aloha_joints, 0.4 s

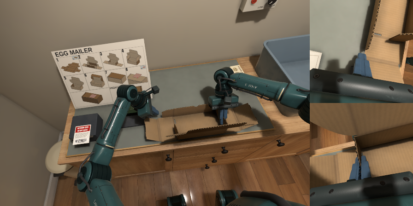R joints 77 15 -95 57 -71 103 -137, 446 -104 46, -60 -1 -80, -1 100 0, 3. L joints 47 36 -40 81 76 -89 120, 525 189 57, 2 -45 -89, -100 -2 -1, 0. Torso joints 361. Base. Camera 163 174 718, 53 2 -85, -10 -99 -8
[0.822, 0.624, -0.706, 1.418, 1.332, -1.550, 2.088, 0.00, 1.344, 0.261, -1.660, 1.001, -1.245, 1.806, -2.396, 0.02, 0.361, 0.000, 0.000, 0.000]

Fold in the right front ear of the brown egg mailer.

[0.852, 0.585, -0.712, 1.341, 1.321, -1.542, 2.061, 0.01, 1.332, 0.250, -1.663, 0.972, -1.237, 1.820, -2.409, 0.03, 0.361, 0.000, 0.000, 0.000]
